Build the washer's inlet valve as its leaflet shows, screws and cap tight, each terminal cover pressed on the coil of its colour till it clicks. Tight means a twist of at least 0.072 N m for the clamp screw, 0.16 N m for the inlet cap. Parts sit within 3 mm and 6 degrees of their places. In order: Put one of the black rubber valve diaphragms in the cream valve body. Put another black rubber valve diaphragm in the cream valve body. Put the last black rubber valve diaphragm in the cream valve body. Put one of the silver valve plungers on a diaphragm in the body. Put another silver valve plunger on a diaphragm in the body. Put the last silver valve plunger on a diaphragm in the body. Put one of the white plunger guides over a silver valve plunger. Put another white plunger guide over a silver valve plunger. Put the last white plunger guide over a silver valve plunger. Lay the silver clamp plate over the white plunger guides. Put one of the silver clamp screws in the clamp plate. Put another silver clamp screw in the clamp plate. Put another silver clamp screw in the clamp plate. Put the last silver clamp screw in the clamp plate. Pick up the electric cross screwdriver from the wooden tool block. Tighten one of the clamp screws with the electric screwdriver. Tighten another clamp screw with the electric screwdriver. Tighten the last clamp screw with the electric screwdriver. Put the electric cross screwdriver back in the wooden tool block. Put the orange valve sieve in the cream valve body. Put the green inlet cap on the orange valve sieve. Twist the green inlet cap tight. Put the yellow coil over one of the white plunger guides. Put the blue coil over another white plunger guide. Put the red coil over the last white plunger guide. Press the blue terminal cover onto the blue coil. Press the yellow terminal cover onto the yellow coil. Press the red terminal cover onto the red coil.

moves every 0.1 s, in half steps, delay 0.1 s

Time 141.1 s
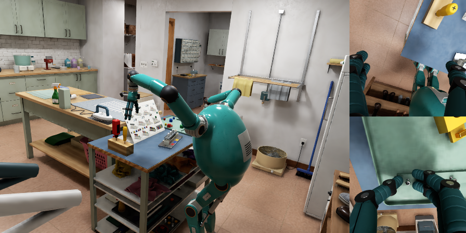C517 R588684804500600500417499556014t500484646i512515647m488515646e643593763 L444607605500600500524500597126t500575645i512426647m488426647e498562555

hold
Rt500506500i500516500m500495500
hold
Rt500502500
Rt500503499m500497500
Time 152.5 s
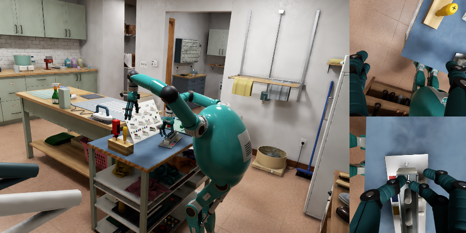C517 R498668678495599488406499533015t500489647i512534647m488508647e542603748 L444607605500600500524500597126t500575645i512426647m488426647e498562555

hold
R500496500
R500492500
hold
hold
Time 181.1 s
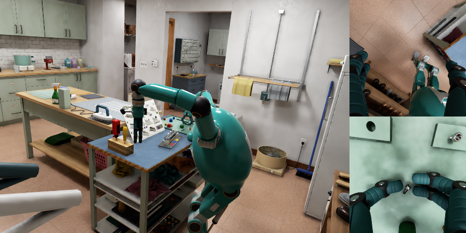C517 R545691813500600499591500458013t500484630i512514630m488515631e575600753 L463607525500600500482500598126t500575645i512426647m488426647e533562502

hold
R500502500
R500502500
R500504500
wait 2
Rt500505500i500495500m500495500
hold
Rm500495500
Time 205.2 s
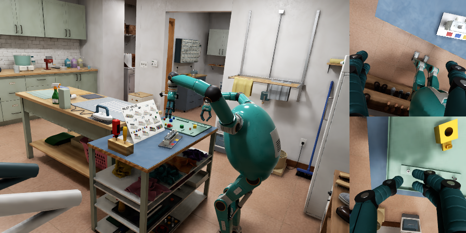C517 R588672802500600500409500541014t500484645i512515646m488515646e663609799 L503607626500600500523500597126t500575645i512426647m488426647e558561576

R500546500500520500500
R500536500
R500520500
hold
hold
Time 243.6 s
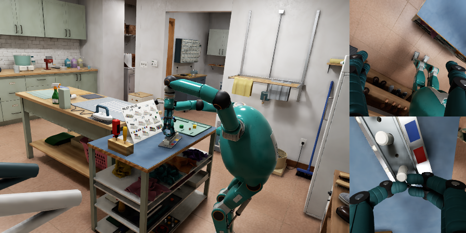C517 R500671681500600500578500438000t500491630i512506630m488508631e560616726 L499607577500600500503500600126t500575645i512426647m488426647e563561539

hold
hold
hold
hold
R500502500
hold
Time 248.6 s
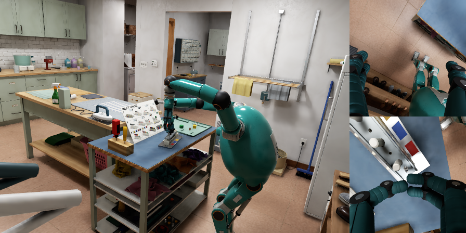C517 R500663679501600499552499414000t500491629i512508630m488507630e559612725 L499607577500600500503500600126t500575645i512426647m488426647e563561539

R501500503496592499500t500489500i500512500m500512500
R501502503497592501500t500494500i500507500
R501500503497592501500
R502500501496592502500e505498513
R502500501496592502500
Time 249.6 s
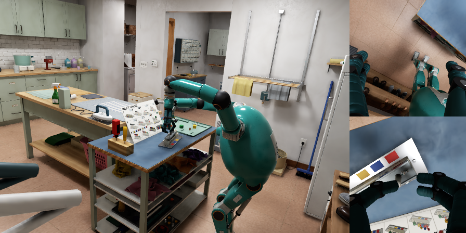C517 R500663680495600496427493432026t500478630i512521631m488521631e561614730 L499607577500600500503500600126t500575645i512426647m488426647e563561539

hold
R503504499
R506508499
R504510501
R503510499
R501510498
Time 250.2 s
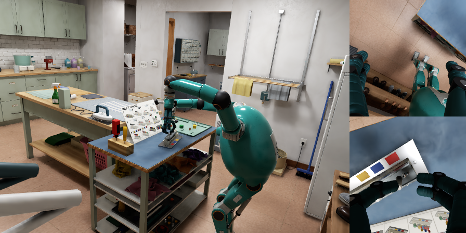C517 R501664679495600495428493431026t500478630i512521631m488521631e561614730 L499607577500600500503500600126t500575645i512426647m488426647e563561539

R501510498
R500512500
R500512500
R500510500
R500510500
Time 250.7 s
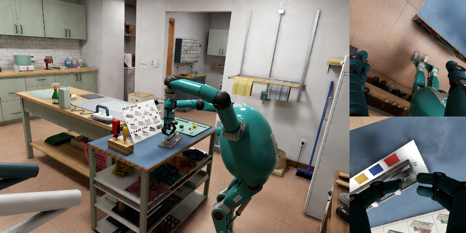C517 R501667679495600495428493431026t500478630i512521631m488521631e561616730 L499607577500600500503500600126t500575645i512426647m488426647e563561539

R500510500
R500510500
R500510500
R500510500
R500510500
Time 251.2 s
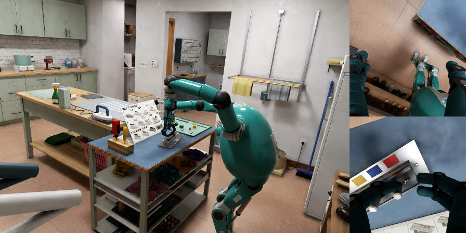C517 R501670679495600495428493431026t500478630i512521631m488521631e561618730 L499607577500600500503500600126t500575645i512426647m488426647e563561539

R500510500499500502500
R500512500
R502510501
R500506500
hold
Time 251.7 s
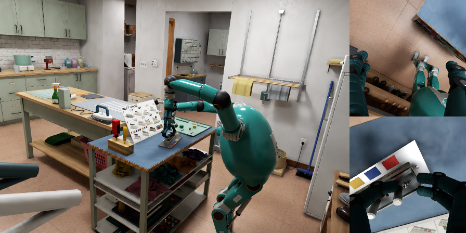C517 R502672679494600495428492431026t500478630i512521631m488521631e562619731 L499607577500600500503500600126t500575645i512426647m488426647e563561539

R500500500
hold
hold
hold
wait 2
R500494500
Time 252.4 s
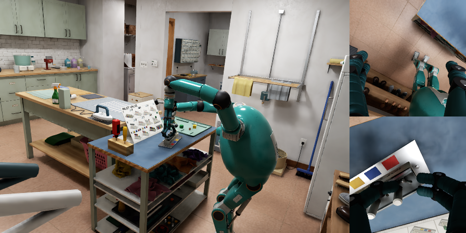C517 R502672679494600495428492431026t500478629i512521631m488521631e562619731 L499607577500600500503500600126t500575645i512426647m488426647e563561539

R500484500
R500468500
R500458500500502500500
R501450506501516498500
R503452514502538497500
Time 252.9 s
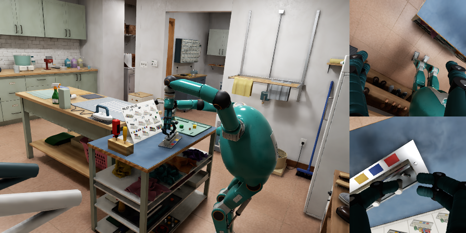C517 R502665679494600495427492433026t500478630i512521631m488521631e562616731 L499607577500600500503500600126t500575645i512426647m488426647e563561539

R507468532502566497500
R511490547502586494500
R512502557500596493500e514498529
R513504555500596493500e515498530
R512502550501582496500
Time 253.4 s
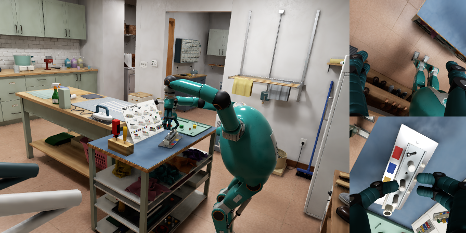C517 R504660690497600499400497496026t500478630i512521631m488521631e563613735 L499607577500600500503500600126t500575645i512426647m488426647e563561539

R509502540501562496500
R506500523499534497500
hold
hold
hold
R498500499500500500500t500498502i500502502m500502502
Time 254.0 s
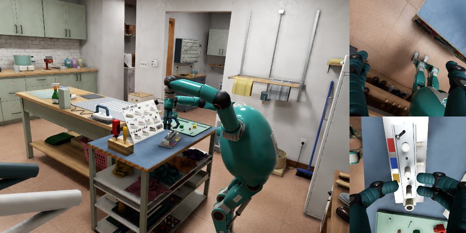C517 R506660697500600500406500533026t500478630i512521631m488521631e566613740 L499607577500600500503500600126t500575645i512426647m488426647e563561539

Rt500488511i500513511m500513511
R500500500t500469517i500532517m500532517
Rt500457513i500540513m500540513
Rt500465505i500534505m500534505
Rt500477499
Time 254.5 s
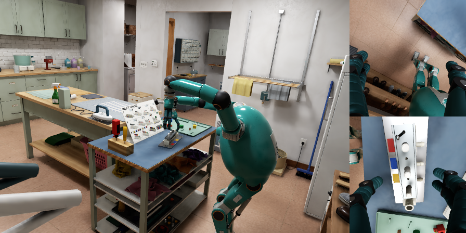C517 R506660697500600500406500534099t500440648i512557648m488557648e566613740 L499607577500600500503500600126t500575645i512426647m488426647e563561539

Ri500512498m500512498
Ri500507499
hold
Rt500508500i500491500m500492500
Rt500512500i500488500m500488500
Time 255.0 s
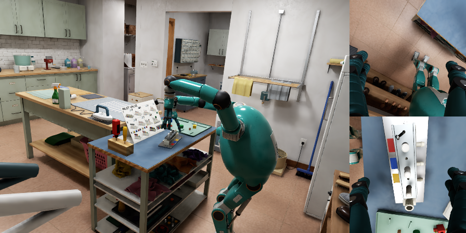C517 R506660697500600500406500533126t500425646i512574647m488573647e566613740 L499607577500600500503500600126t500575645i512426647m488426647e563561539

Rt500510499i500489499m500489499
Rt500508499i500490499m500490499
Rt500507500i500489500m500489500
Rt500506500i500488500m500488500
Rt500506500i500488500m500488500
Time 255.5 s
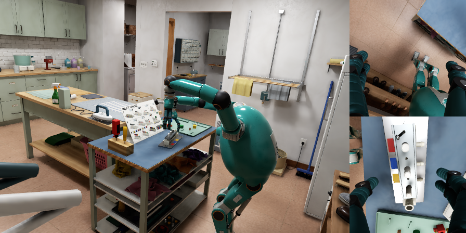C517 R506660697500600500406500534095t500441646i512554647m488554647e566613740 L499607577500600500503500600126t500575645i512426647m488426647e563561539

Rt500507499i500488500m500488500
Rt500508499i500488500m500488500
Rt500509500i500495500m500495500
Rt500509500i500495500m500495500
Rt500509500
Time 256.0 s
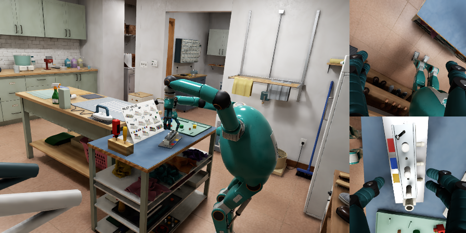C517 R506660697500600500406500534069t500453645i512539647m488539647e566613740 L499607577500600500503500600126t500575645i512426647m488426647e563561539

Rt500509500
Ri500492499m500492499
Rt500502500i500499500m500499500
Rt500510498i500493499m500493499
Rt500501500i500503500m500503500
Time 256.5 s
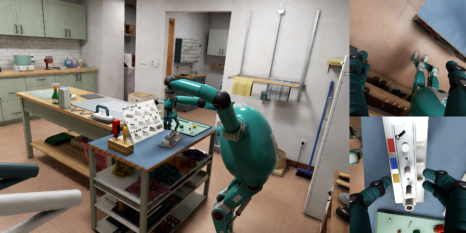C517 R506660697500600500406500533053t500463645i512533646m488533646e566613740 L499607577500600500503500600126t500575645i512426647m488426647e563561539

hold
Rm500504501
hold
hold
R501520498
R502540497
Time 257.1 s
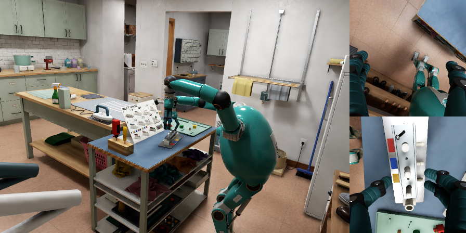C517 R506660697500600500406500533055t500464645i512536646m488536647e566613740 L499607577500600500503500600126t500575645i512426647m488426647e563561539

R501548498500502500500
R500542500
R500536500
R503528499
R500516500
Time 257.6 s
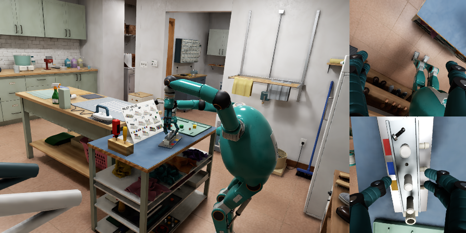C517 R506671697500600500406500534055t500464645i512536646m488536647e567619740 L499607577500600500503500600126t500575645i512426647m488426647e563561539

hold
hold
hold
Rt500505500i500495501m500495500
hold
Rt500505500i500495500m500495500
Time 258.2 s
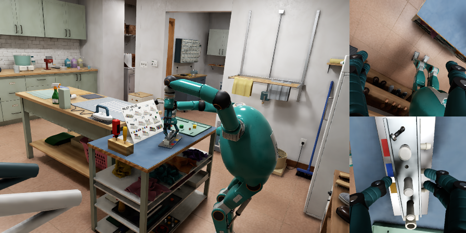C517 R506673697500600500406500534050t500466646i512534647m488534647e567621740 L499607577500600500503500600126t500575645i512426647m488426647e563561539

Rt500505500i500495500m500495500
Rt500505500i500495500m500494500
Rt500505500i500495500m500494500
Rt500501500i500495500m500499500
Rt500505499i500497499m500496499
Rt500513496i500491497m500490497
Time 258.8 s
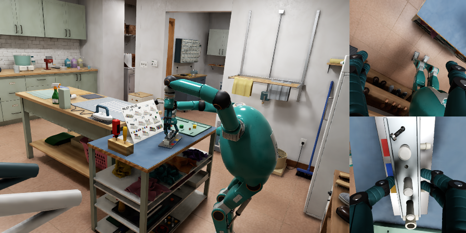C517 R506673697500600500406500534039t500471646i512527647m488528647e567621740 L499607577500600500503500600126t500575645i512426647m488426647e563561539

Rt500520493i500486495m500484495
Rt500521492i500484495m500483495
Rt500521493
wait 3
R500492500
R500488500
R500484500
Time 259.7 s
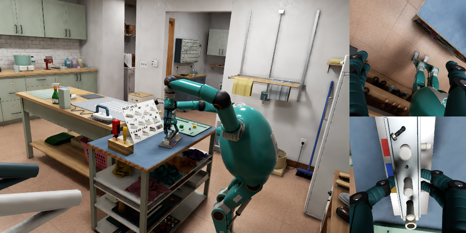C517 R506672697500600500406500534036t500473645i512526646m488527646e567620740 L499607577500600500503500600126t500575645i512426647m488426647e563561539

R500486500
R500490500
hold
hold
R500490500
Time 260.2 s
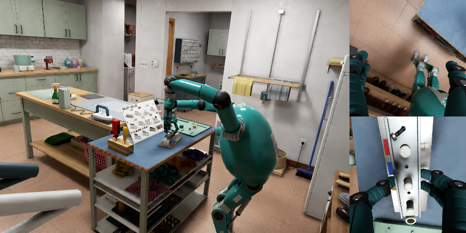C517 R506670697500600500406500534036t500473645i512526646m488527646e567619740 L499607577500600500503500600126t500575645i512426647m488426647e563561539

R500480500
R500476500
R500476500
R500474500e500480500
R502470501
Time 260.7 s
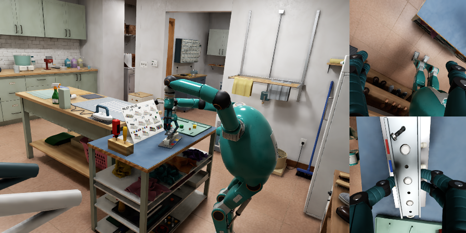C517 R506665697500600500406500534036t500473645i512526646m488527646e566617740 L499607577500600500503500600126t500575645i512426647m488426647e563561539

R505460513
R511454530500498500500
R520466555
R529488574500498500500
R533502586
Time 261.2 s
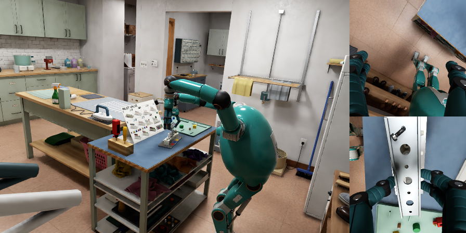C517 R509655705499600500406499533036t500473645i512526646m488527646e569611745 L499607577500600500503500600126t500575645i512426647m488426647e563561539

R533502586498498499500
R531502585e551496553
R531502585500498500500
R531502585500496500500
R531502585
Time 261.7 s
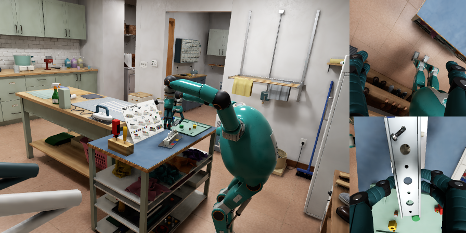C517 R517656729499600499405499532036t500473645i512526646m488527646e583612760 L499607577500600500503500600126t500575645i512426647m488426647e563561539

R531502585501498498500
R531502585501498498500
R533502586
R533502586500498500500
R533502586500496500500e549490524
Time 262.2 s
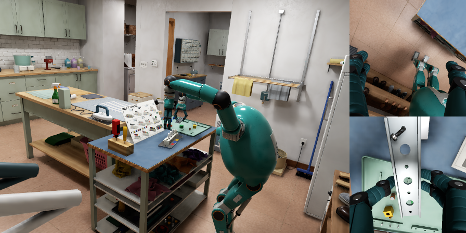C517 R526657752500600499404500530036t500473645i512526646m488527646e596612769 L499607577500600500503500600126t500575645i512426647m488426647e563561539

R531502585
R531502585502498501500
R531502585502498501500
R531502585500498500500
R532504583500498500500
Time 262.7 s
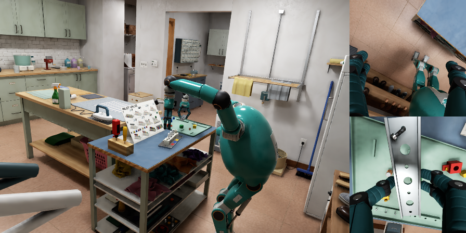C517 R534658775499600500404500527036t500473645i512526646m488527646e608610775 L499607577500600500503500600126t500575645i512426647m488426647e563561539

R532510583
R531518582502496501500
R530528579
R530536577501498498500e510506502
R528540575501498498500e504508501
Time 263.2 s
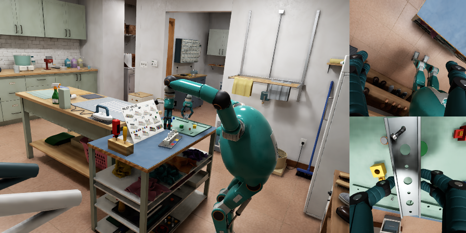C517 R542663797499600499403499525036t500473645i512526646m488527646e614611777 L499607577500600500503500600126t500575645i512426647m488426647e563561539

R528540575e500512500
R527538570502498501500
R522532559
R518526547
R514518536
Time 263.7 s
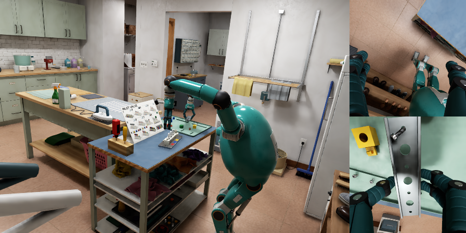C517 R549673815499600499403500523036t500473645i512526646m488527646e613615777 L499607577500600500503500600126t500575645i512426647m488426647e563561539

R508508520
hold
R500500500
hold
hold
R500506500
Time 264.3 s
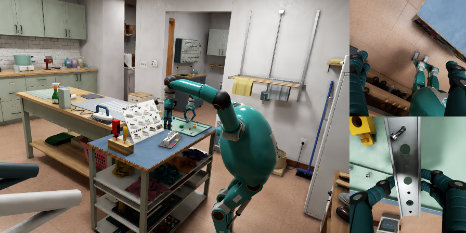C517 R550675819499600500403499523036t500473645i512526646m488527646e612616776 L499607577500600500503500600126t500575645i512426647m488426647e563561539

R501514498498498499500
R501522498501498498500
R499522497504500498500
R499518497508500498500
R499512497512500496500
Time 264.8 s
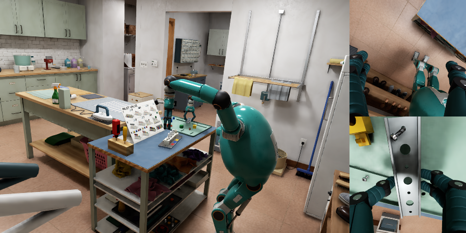C517 R550680819501600502403500522036t500473645i512526646m488527646e612618776 L499607577500600500503500600126t500575645i512426647m488426647e563561539

R499506497518500495500
R497500493521500495500
R498494492523500494500
R498490492526500494500
R498486489528500495500
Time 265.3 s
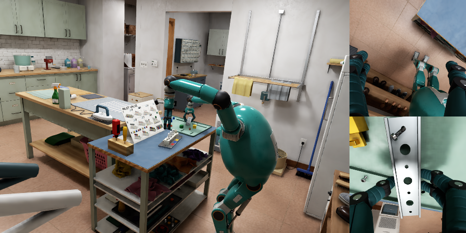C517 R550680818505598520403500522036t500473645i512526646m488527646e616617778 L499607577500600500503500600126t500575645i512426647m488426647e563561539

R496484488526500494500
R496482488526500494500
R496484485526500494500
R496484485527500492500e492490497
R496484485527500492500
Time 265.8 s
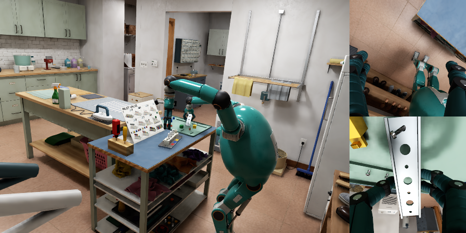C517 R549676815510589544403499522036t500473645i512526646m488527646e617615778 L499607577500600500503500600126t500575645i512426647m488426647e563561539

R496486485527500492500
R497488483526500494500
R496486485523500494500
R496490485522500493500
R496492485522500493500
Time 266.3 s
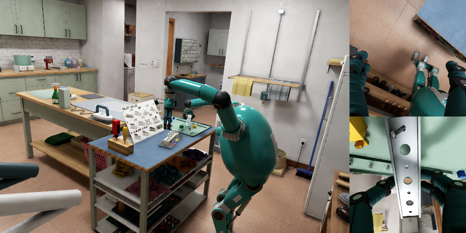C517 R548672811514575564402500522036t500473645i512526646m488527646e614614777 L499607577500600500503500600126t500575645i512426647m488426647e563561539

R497492486521500495500
R497494491514500497500
R498496492509500497500
hold
hold
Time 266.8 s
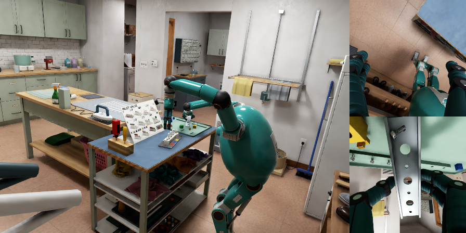C517 R548670809517565574402500522036t500473645i512526646m488527646e610616776 L499607577500600500503500600126t500575645i512426647m488426647e563561539

hold
R492498497505496493500
R487496494509492487500
R482496490512488479500
R480494491513486475500
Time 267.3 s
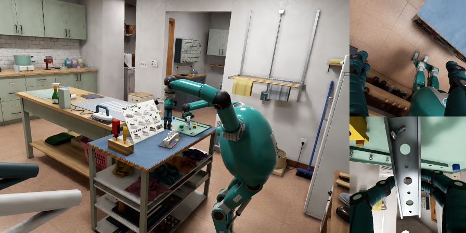C517 R546670808518560578402506519036t500473645i512526646m488527646e608616775 L499607577500600500503500600126t500575645i512426647m488426647e563561539

R478492490514484473500
R479494488514486473500
R479496488512486472500
R479498488512486472500
R481500489512488472500e465502480
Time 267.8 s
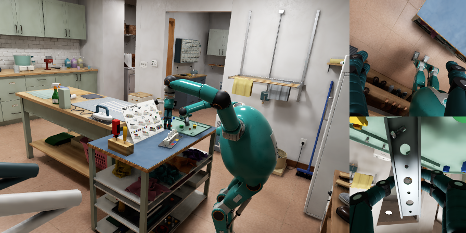C517 R540668805520545587405529507036t500473645i512526646m488527646e599618771 L499607577500600500503500600126t500575645i512426647m488426647e563561539

R479502488512490472500
R480502486512490469500
R482504487512490469500
R482506490509492472500
R484508491508494474500
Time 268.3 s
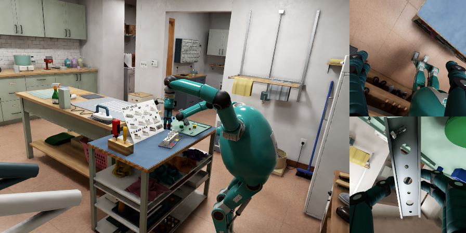C517 R535668802522529593415553503036t500473645i512526646m488527646e590620765 L499607577500600500503500600126t500575645i512426647m488426647e563561539

R489506492508494479500
R492504494506496485500
R495502497503498492500
hold
hold
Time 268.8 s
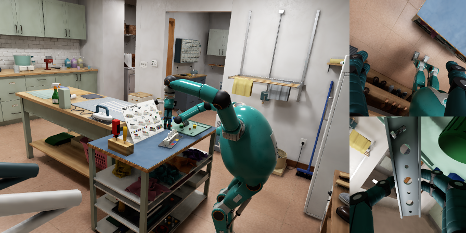C517 R533670801522521595424565503036t500473645i512526646m488527646e585623761 L499607577500600500503500600126t500575645i512426647m488426647e563561539

R500500500500500500500
hold
R500498507
R500496514
R497494518499500497500
R495494518499500494500
R492496519500498490500
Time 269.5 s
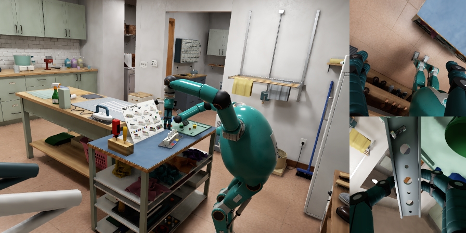C517 R532669804523521595425566503036t500473645i512526646m488527646e585623761 L499607577500600500503500600126t500575645i512426647m488426647e563561539

R491498516501496488500
R489502512503496485500
R488506506504498481500
R488506499505498479500
R491506496505496479500
